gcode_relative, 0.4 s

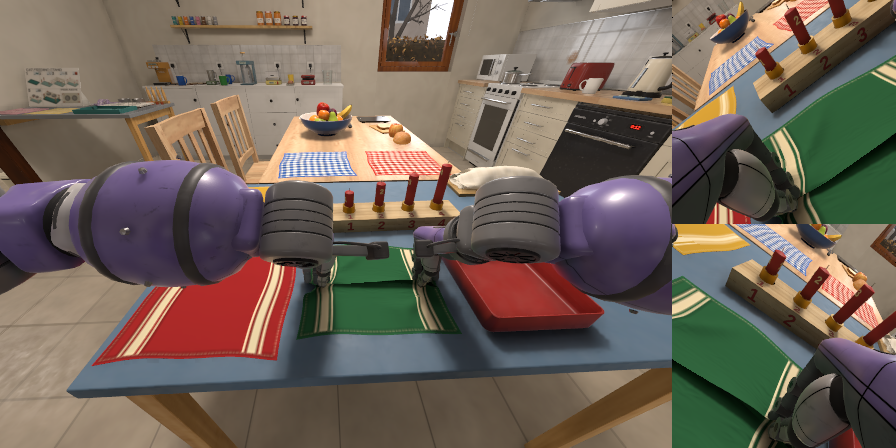R 520 -174 15, 1 0 -100, 100 -2 1, 0, tips 15 38 125, 22 48 125, 5 48 125, -13 47 122. L 525 5 15, 2 0 -100, -100 2 -2, 0, tips 14 -42 125, 21 -49 125, 4 -46 125, -13 -47 122. Base. Camera 234 -4 337, 82 -4 -57, -5 -100 0

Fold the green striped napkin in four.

T2 M100 (thumb) 0.7 -6.1 -2.7
T2 M100 (index) -0.3 3.1 -1.5
T2 M100 (middle) 0.1 1.0 -1.0
